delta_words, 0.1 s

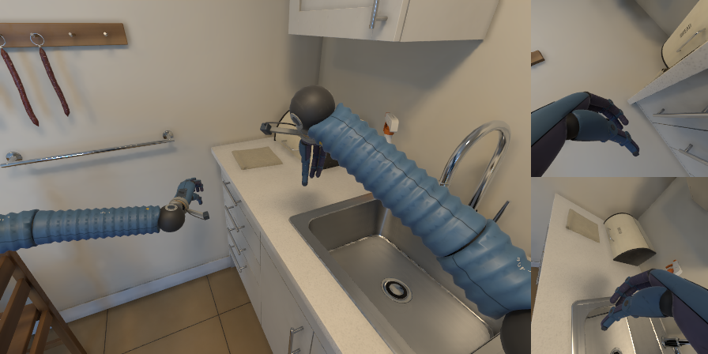R 112 354 595, 0 100 0, 36 0 93, 29, tips 15 20 144, 23 63 142, 6 64 142, -10 65 137. L -263 597 849, 12 68 72, 8 72 -69, 35, tips 15 -16 144, 23 -66 142, 6 -66 142, -10 -67 137. Camera 1457, 0 51 86, 100 0 0

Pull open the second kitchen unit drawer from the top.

R up 1 tipaway 0 open 1t500499500i500500500m500500500r500500500 L right 25 down 38 away 12 tipaway 6 cw 7 tipleft 3t500500500i500500500m500499500r500500500
